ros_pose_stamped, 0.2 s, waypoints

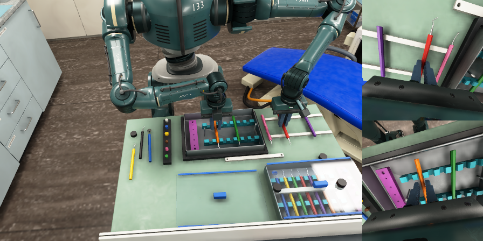R 298 102 886, 0 0 -100, 0 100 0, 16. L 305 358 881, 0 0 -100, -1 -100 0, 9. Base. Camera 979 5 1647, -69 -3 -72, 4 100 -8
right_pose: {position: {x: 0.2980, y: 0.1019, z: 0.8855}, orientation: {x: 0.001, y: 1.000, z: 0.002, w: 0.000}}
right_gripper: {position: 0.0158}
left_pose: {position: {x: 0.3051, y: 0.3575, z: 0.8806}, orientation: {x: 1.000, y: -0.003, z: 0.000, w: 0.001}}
left_gripper: {position: 0.0088}
base: {forward: 0.0000, left: 0.0000, turn_left: 0.000}

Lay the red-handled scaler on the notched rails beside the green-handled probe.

right_pose: {position: {x: 0.2996, y: 0.0949, z: 0.9213}, orientation: {x: 0.001, y: 1.000, z: 0.001, w: -0.001}}
left_pose: {position: {x: 0.3049, y: 0.3499, z: 0.9116}, orientation: {x: 1.000, y: -0.003, z: 0.000, w: 0.001}}
left_gripper: {position: 0.0000}
base: {forward: -0.0001, left: 0.0000, turn_left: 0.000}
